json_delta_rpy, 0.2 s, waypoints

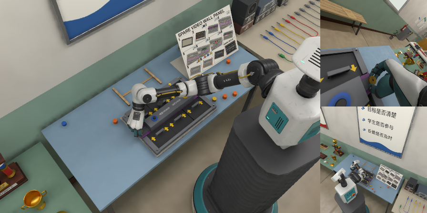R 480 -394 55, -1 0 -100, 64 77 -1, 17, tips 14 31 123, 24 64 125, 6 63 125, -10 41 63, -21 40 57. Base. Camera 711 329 1367, -24 -51 -82, -90 44 -1

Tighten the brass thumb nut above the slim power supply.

{"arm": {"position": {"x": -0.6, "y": 0.6, "z": 1.1}, "rotation": {"roll": -0.1, "pitch": -0.4, "yaw": -24.0}, "grip": 0.02, "thumb": {"thumb_x": 4.3, "thumb_y": 24.5, "thumb_z": -8.6}, "index": {"index_x": -1.9, "index_y": -12.2, "index_z": -3.8}, "middle": {"middle_x": -0.2, "middle_y": -10.9, "middle_z": -4.5}, "ring": {"ring_x": 0.0, "ring_y": 0.0, "ring_z": -2.3}, "little": {"little_x": 1.0, "little_y": 1.0, "little_z": -2.0}}, "base": {"forward": -0.1, "left": 0.0, "turn_left": 0.0}}
